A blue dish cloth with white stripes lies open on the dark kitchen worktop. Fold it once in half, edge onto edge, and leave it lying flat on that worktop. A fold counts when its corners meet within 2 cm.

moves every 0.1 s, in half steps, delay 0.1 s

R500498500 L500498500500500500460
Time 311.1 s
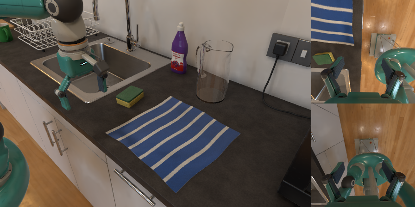C536 R403576299500600500431500427096e336542293 L455588373500600500431500427096e389540398

L516502516500494497460
L540508541497486493460
L563512564496480492460
L575516578495476489460
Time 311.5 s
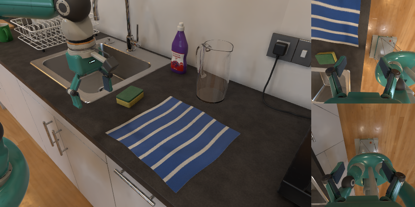C536 R403576299500600500431500427096e336542293 L461589379503600499436501423081e390540397

L581520582496474488460
L585522585496472488460
L585522585496472488500
L585524585498472486500
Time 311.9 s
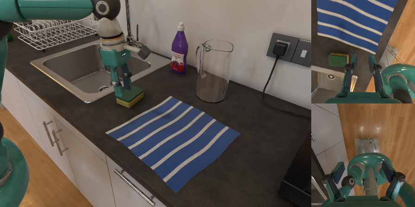C536 R404576299500600500431500427096e336542293 L479594397511599496453502412024e399542396

L584526582498472486500
L584528582495472487500
L584532582496472485500
L581538582497472483500
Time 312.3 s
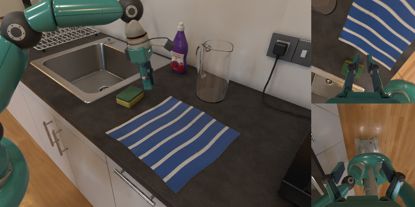C536 R404576299500600500431500427096e336542293 L498600415521598496473502404020e414551399

L576542576498474482500
L569548566498476482500
L553548550498478486500
L532542530497484498500
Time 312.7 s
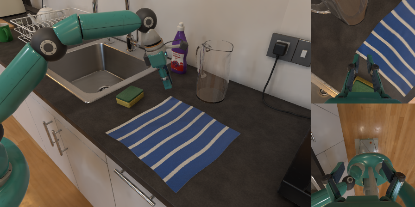C536 R404576299500600500431500427096e336542293 L513611431533594499492502400020e426563405

L515528513496490502500
hold
L500498500
hold
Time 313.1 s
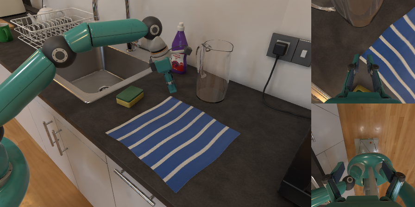C536 R404576299500600500431500427096e336543293 L516616434533595499498500400020e431569407

hold
hold
hold
L500496500
hold
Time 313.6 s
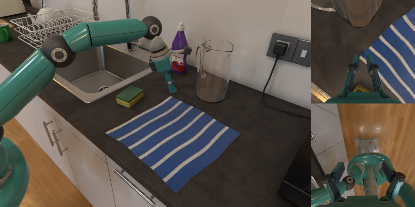C536 R404576299500600500431500427096e336543293 L516616434533594500498500400020e431569407

L500496500
hold
hold
L498516499499502502500
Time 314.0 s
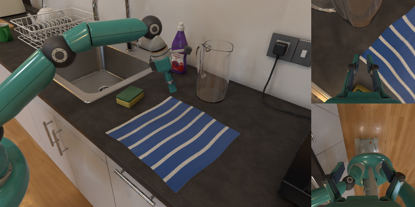C536 R404576299500600500431500427096e336543293 L516616434533594500498500400020e431569407

L495532497
L494534498500500503500
L496524499
L498518499
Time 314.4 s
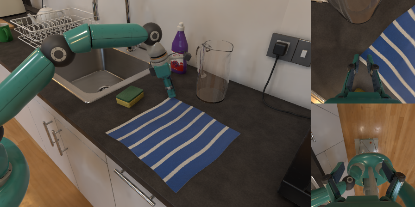C536 R404576299500600500431500427096e336543293 L515622433531595499498500400020e430568407

L500512500
L500506500
L500500500499502502500
L499498502
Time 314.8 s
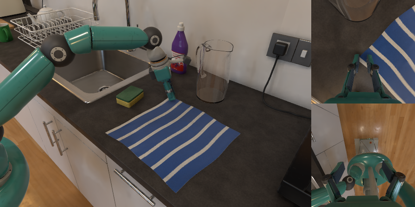C536 R404576299500600500431500427096e336543293 L515625433531595499497500400020e430568407

L499498502500500500500
hold
hold
hold
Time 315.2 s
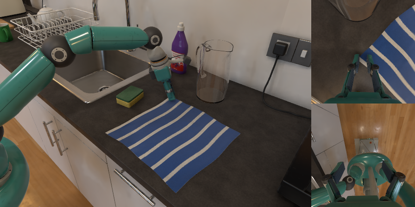C536 R404576299500600500431500427096e336543293 L515625433531595499497500400020e431569408

L500500500
L500502500
L500502500
L500502500
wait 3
L500504500500500500490
L500504500500500500490
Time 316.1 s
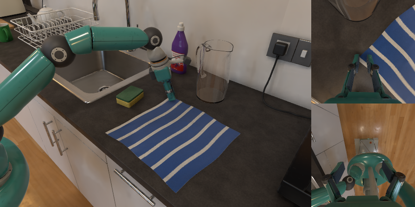C536 R403576299500600500431500427096e336542293 L516625433531595499497500400020e431569408

L500504500500500500490
L500504500500500500491
L502502501499500502495
L502502501499500502495
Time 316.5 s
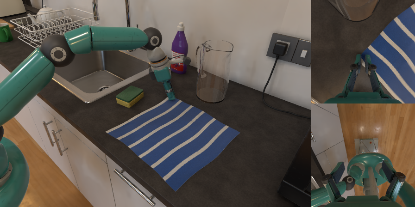C536 R403576299500600500431500427096e336542293 L515625433531595499497500400010e430568408

hold
hold
hold
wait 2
L504486481503510500500
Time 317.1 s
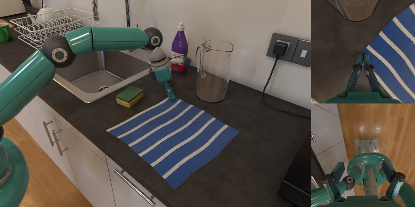C536 R403576299500600500431500427096e336543293 L516625433531595499497500400003e431569408

L508472461504522501500
L508462444506530502500
L506462436508534503500
L504464432508534503500
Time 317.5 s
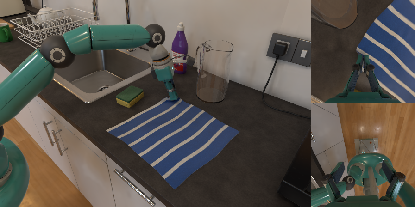C536 R404576299500600500431500427096e336543293 L517620424529596497480503402003e431568405

L501466430508536503500
L495470428507536505500
L492472428507536505500
L488474428505534506500
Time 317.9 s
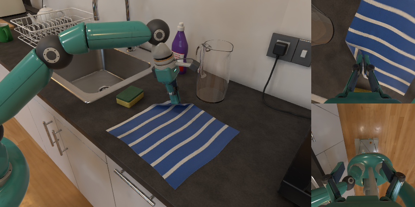C536 R404576299500600500431500427096e336543293 L517613408525597495454508412003e432566398

L482476428505534506500
L479480429504534508500
L474484430505534511500
L469488434505536511500
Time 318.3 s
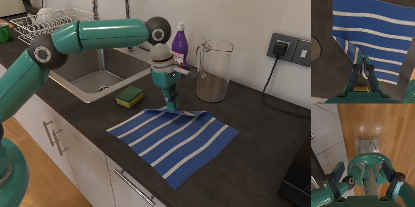C536 R404576299500600500431500427096e336543293 L513608392519598494432508427003e431563392

L462490436504536508500
L451490445505534506500
L440492457505534506500
L431492476505536506500
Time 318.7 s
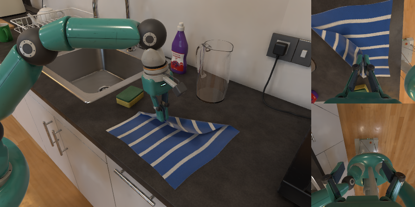C536 R404576299500600500431500427096e336543293 L504607378511599494415507448003e427557388

L426490494505536506500
L425488513505534506500
L428488525505534506500
L435486537504536508500
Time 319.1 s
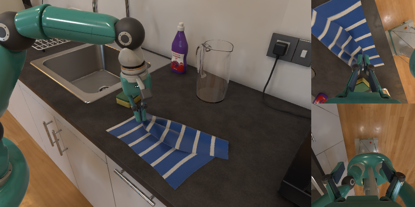C536 R404576299500600500431500427096e336543293 L488605378506600497404505473003e415549390

L442484544504536508500
L449488547505532506500
L460490543505526503500
L480494525503514502500
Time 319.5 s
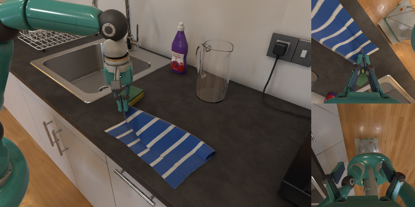C536 R404576299500600500431500427096e336543293 L475603388501600499400501499003e404544394

L494498508
R500498500
hold
hold
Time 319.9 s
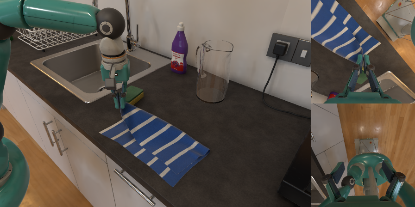C536 R404576299500600500431500427096e336542293 L474603390500600500400500503003e402543395

hold
hold
L483516490500498500500
L464538482500496500500
L456556483500494500500
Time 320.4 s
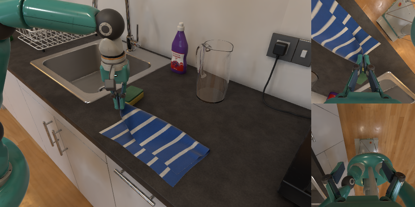C536 R404576299500600500431500427096e336542293 L473604389500600500400500502003e401543395

L458564487499494502500
L469558492499494502500
L478548497500494500500
L486534500
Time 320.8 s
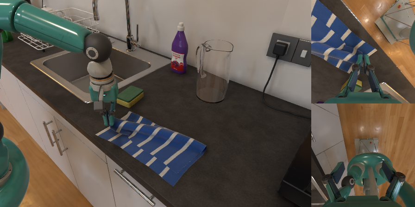C536 R404576299500600500431500427096e336542293 L464618386500600500400500497003e395541396

L492522501500498500534
L496510502
hold
L500498500
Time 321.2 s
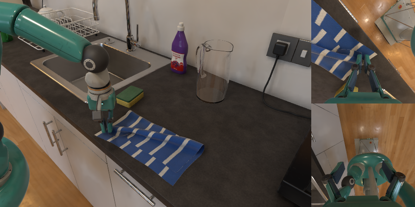C536 R404576299500600500431500427096e336542293 L462624386500600500400500495010e395541396

hold
hold
L496498502
L475498504
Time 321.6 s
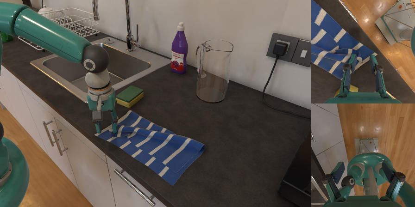C536 R403576299500600500431500427096e336542293 L462624386500600500400500495037e395541396

L452498505
L442498503
L448500500
L471506499
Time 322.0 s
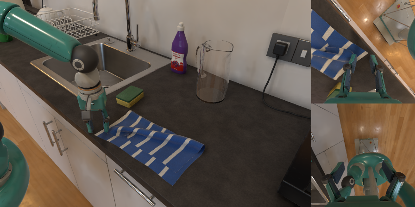C536 R403576299500600500431500427096e336542293 L453624387500600500400500495037e387539397

L491510499
L500508500
hold
hold
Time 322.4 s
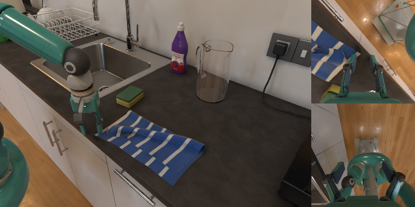C536 R404576299500600500431500427096e336542293 L450626386500600500400500495037e385539397

hold
hold
hold
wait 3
L500484500
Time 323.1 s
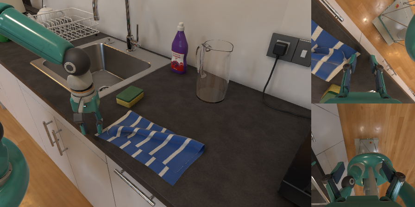C536 R403576299500600500431500427096e336542293 L450626386500600500400500495037e385539397

L503468500500498500484
L517452490498482499500
L537446479497464498500
L559450468497452498500
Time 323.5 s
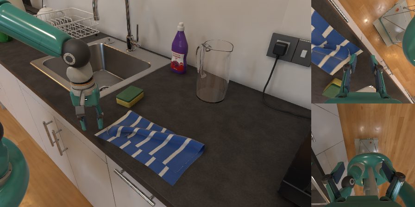C536 R403576299500600500431500427096e336542293 L452618385501600499401501486033e384539398

L575456460497444498500
L583466456496442495500
L585476453496442495500
L588486452496442495500
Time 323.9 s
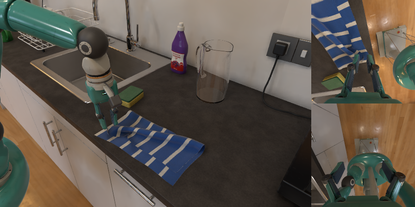C536 R403576299500600500431500427096e336542293 L469610376504600498415502447021e395541396

L589492450496442495500
L589496450495442494500
L588500452495442494500
L588506452496442495500
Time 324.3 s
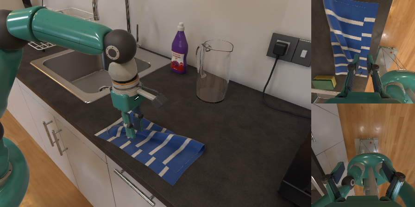C536 R404576299500600500431500427096e336542293 L488608365508600498447502415021e413547388

L588512452496442495500
L583518456496444495500
L572520460497450493500
L556520469497460493500
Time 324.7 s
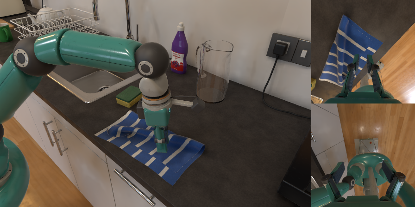C536 R404576299500600500431500427096e336542293 L507612355511599500487501401021e430559377

L539518479498472496500
L519508491498486499500
L504500498
L499496502500500497500
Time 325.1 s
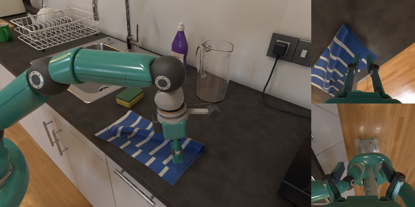C536 R404576299500600500431500427096e336542293 L514615351513599501505500400021e438569370

hold
hold
L503512500
L503528500500500497500
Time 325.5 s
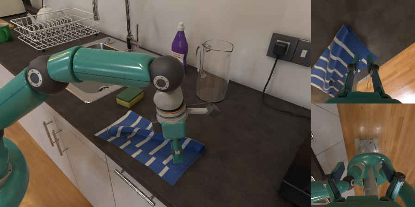C536 R404576299500600500431500427096e336542293 L514615351514599501505500400021e438568370

L503534500501500498500
L502528501502500501500
L503524500
L500518500502500501500
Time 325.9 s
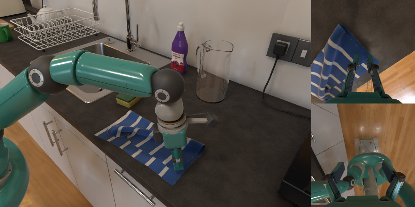C536 R404576299500600500431500427096e336542293 L515623350514599501505501400021e438568371

L500512500
L500508500
hold
hold
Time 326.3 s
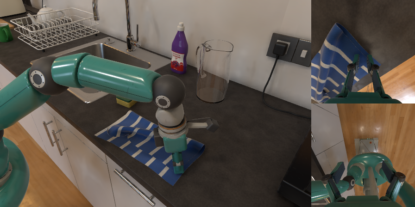C536 R403576299500600500431500427096e336542293 L515625350514599502505501400021e439569371

hold
L500504500
L500504500500500500490
L499506502502500501490
L497506500502500501490
hold
L502504501500500500494
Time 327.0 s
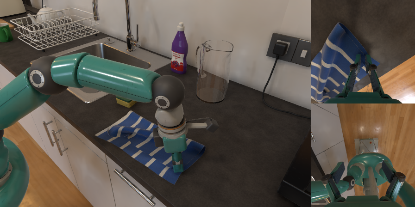C536 R403576299500600500431500427096e336542293 L515625350514599502505501400011e438569371

L502504501500500500495
hold
hold
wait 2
L498484496499500502500
